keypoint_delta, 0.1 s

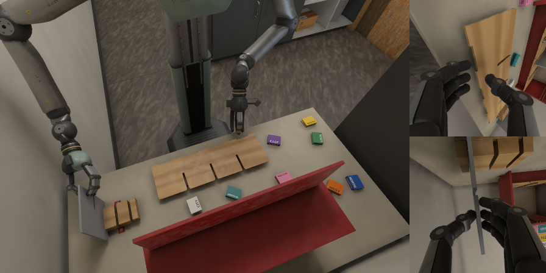R -416 714 230, 41 37 -83, 90 -4 42, 4, tips 0 -11 145, 23 11 146, 0 11 147, -23 11 146. L 129 800 537, -1 73 -68, 0 -68 -73, 23, tips 0 22 145, 23 -20 146, 0 -20 146, -23 -20 146. Base. Camera 858, -2 85 53, 100 2 0

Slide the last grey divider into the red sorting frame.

R502499495503501502495501498t500501500i500499500m500500500r500496500 L500500500500497497500503504t500500500i500500500m500500500r500500500 B500500500
